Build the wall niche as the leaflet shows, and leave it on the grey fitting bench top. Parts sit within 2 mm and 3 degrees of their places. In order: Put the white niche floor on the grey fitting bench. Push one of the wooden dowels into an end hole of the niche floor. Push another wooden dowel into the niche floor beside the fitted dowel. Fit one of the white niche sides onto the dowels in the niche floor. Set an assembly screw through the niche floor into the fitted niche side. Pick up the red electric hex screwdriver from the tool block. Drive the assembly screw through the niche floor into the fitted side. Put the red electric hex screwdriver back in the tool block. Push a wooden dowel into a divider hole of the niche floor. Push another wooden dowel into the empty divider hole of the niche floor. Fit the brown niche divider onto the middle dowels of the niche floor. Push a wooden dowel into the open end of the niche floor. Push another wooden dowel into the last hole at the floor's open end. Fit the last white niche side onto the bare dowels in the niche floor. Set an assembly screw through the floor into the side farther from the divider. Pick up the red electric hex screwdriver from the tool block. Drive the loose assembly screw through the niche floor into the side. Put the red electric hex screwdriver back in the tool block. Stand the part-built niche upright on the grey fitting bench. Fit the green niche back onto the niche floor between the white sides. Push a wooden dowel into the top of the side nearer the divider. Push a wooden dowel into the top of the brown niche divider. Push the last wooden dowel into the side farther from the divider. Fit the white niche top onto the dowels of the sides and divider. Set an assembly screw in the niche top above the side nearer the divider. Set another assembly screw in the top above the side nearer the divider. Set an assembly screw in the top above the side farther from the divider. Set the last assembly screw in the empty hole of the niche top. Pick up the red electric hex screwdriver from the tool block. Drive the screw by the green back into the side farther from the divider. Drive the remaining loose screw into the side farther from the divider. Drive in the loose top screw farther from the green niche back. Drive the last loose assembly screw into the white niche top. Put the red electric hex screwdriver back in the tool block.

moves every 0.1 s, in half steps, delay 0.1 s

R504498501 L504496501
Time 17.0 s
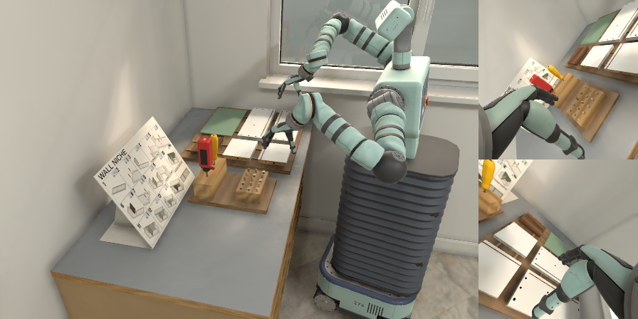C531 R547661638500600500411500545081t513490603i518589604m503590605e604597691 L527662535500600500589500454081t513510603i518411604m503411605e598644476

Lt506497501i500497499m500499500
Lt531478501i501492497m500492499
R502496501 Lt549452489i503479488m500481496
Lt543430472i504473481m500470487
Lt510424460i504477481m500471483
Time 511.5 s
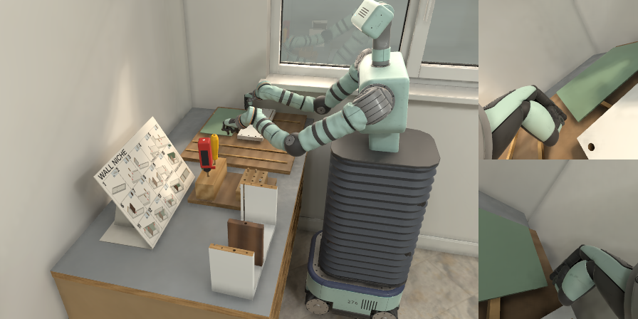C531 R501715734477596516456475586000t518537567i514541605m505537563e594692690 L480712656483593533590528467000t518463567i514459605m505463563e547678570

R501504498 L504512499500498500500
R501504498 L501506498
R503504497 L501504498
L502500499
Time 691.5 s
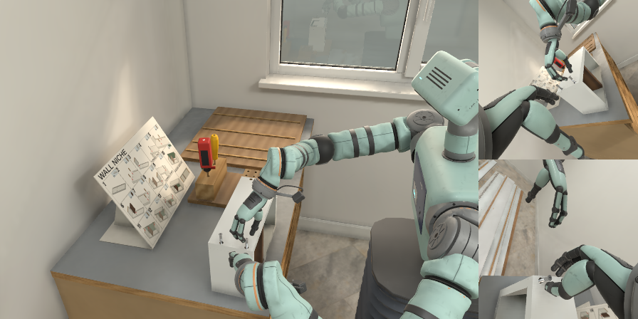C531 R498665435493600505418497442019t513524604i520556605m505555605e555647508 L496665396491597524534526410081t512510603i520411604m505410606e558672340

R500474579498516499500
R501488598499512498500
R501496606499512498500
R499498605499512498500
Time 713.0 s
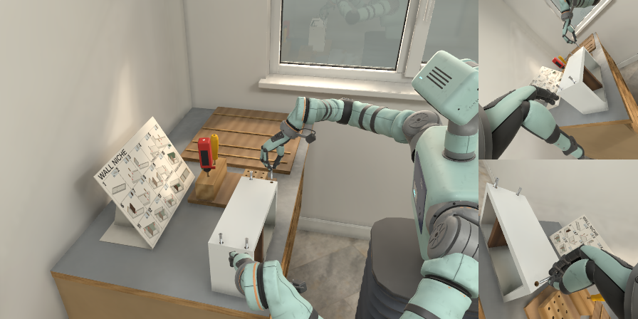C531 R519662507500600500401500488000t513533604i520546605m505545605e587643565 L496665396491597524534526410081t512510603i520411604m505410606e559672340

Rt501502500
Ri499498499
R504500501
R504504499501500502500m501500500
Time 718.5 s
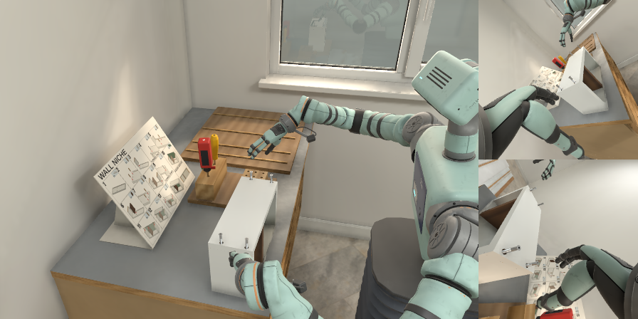C531 R509658521448584514435471430064t512501604i520578606m505578605e602656570 L496665396491597524534526410081t512510603i520411604m505410606e558672340

R491494520513474520500
R490494522513476520500e509518496
R490494522514476518500e503518495
R491494520514474518500
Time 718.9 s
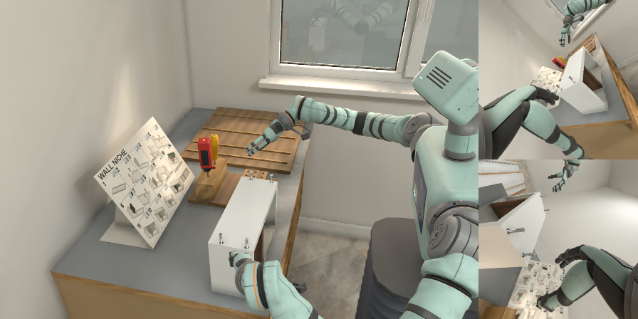C531 R506657526434574511454471416064t512501604i520578606m505578605e605658571 L496665396491597524534526410081t512510603i520411604m505410606e558672340

R489492520513474520500
R488494522513476520500
R490494522515476521500
R490494522515474521500
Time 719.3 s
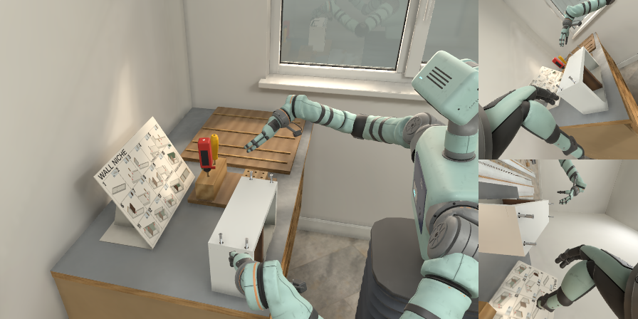C531 R503656530422563503476475406064t512501604i520578606m505578605e605661570 L496665396491597524534526410081t512510603i520411604m505410606e558672340

R488494522514474518500
R488492522514476518500
R488494522515476521500
R488494522515476521500
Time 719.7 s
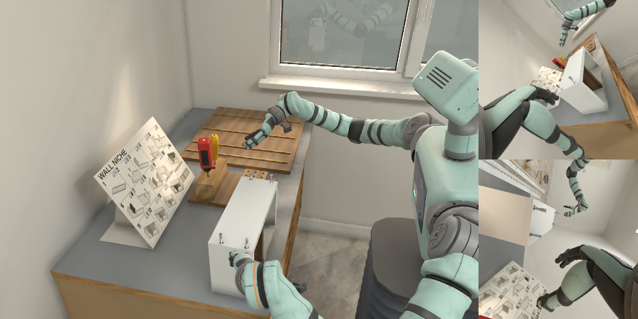C531 R500655535414551493498483401064t512501604i520578606m505578605e602664567 L496665396491597524534526410081t512510603i520411604m505410606e558672340

R488492522513476520500
R491494518512478518500
R492494516510480515500
R495494513508486510500
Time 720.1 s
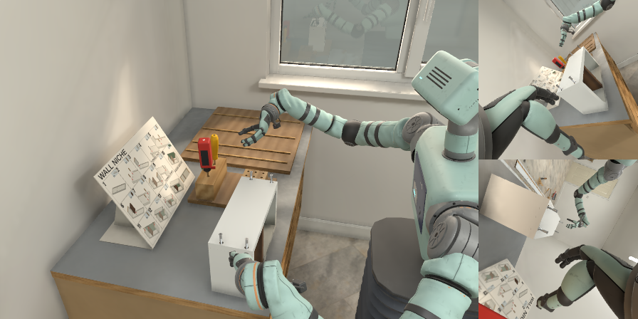C531 R496654539410538481519494402064t512501604i520578606m505578605e596664564 L496665396491597524534526410081t512510603i520411604m505410606e558672340

R498494508506492508500
R499496504
hold
hold
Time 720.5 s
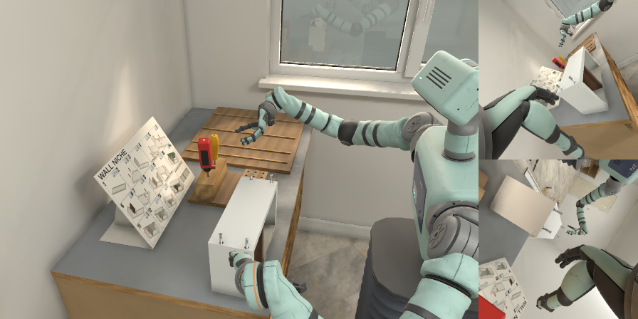C531 R495653541409534475526500404064t512501604i520578606m505578605e593663563 L496665396491597524534526410081t512510603i520411604m505410606e559672340

hold
B504498500
B515492500
B528485500
B537480500
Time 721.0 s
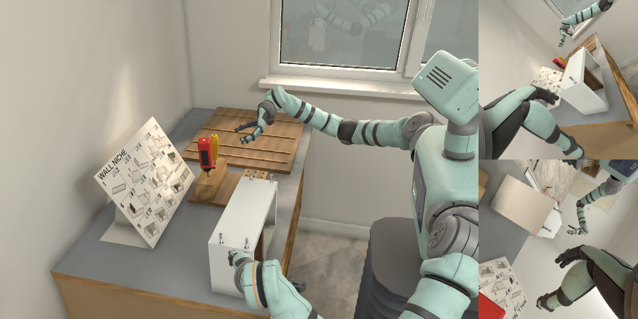C531 R494652542409534476526501403064t512501604i520578606m505578605e591663565 L495665397490596525534527410081t512510603i520411604m505410606e556672342

B539479500
B532482500
B519489500
hold
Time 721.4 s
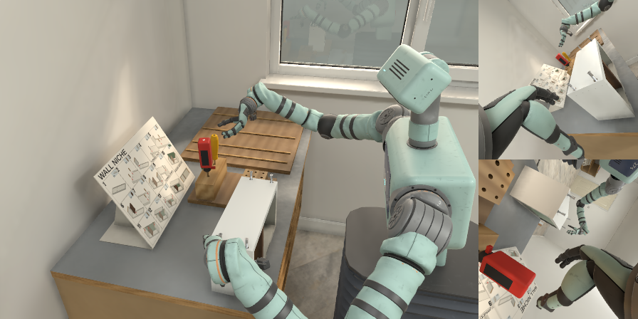C531 R477655557409535475526499403064t512501604i520578606m505578605e578663577 L478666412491597524534525409081t512510603i520411604m505410606e543672354

hold
hold
hold
hold
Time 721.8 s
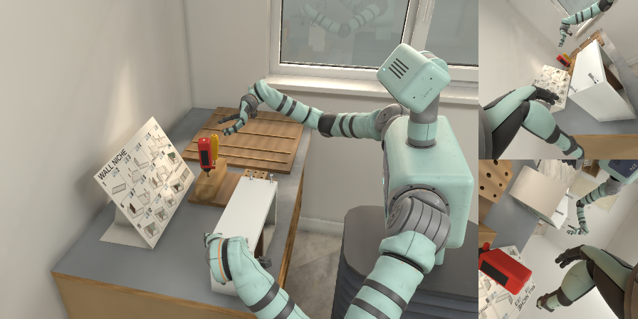C531 R480652555409533476526501403064t512501604i520578606m505578605e577663579 L481665410490596524534526410081t512510603i520411604m505410606e542672355

R494504507
hold
hold
hold
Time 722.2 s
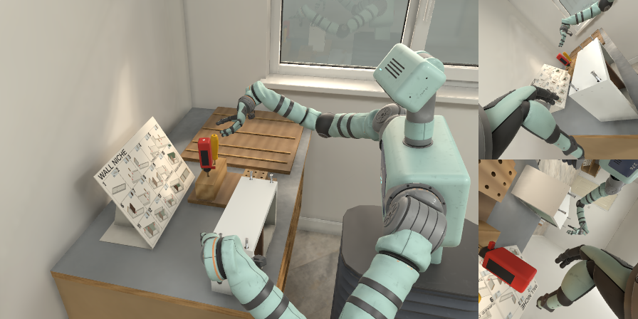C531 R478654557409534475526500403064t512501604i520578606m505578605e577663579 L479666412491597524534526410081t512510603i520411604m505410606e542672355

hold
R500516500
R500536500
R502552501
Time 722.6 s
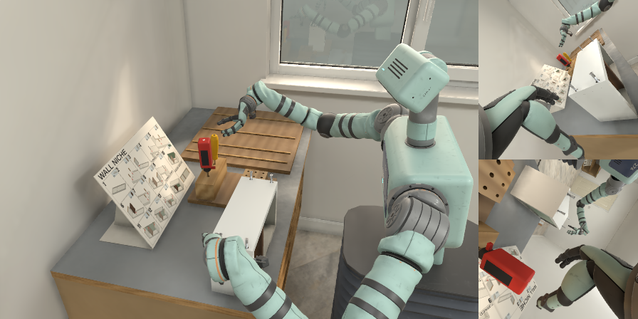C531 R479655556409534476526500403064t512501604i520578606m505578605e577664578 L479665411491597524534526410081t512510603i520411604m505410606e542672355

R504562499
R504564499
R504556499
R502542499
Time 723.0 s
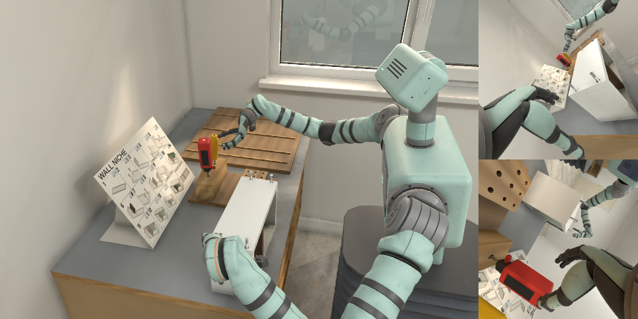C531 R479668556409534475526500403064t512501604i520578606m505578605e579671575 L479665412491597524534526410081t512510603i520411604m505410606e542672355

R502528499
R502512499
hold
hold
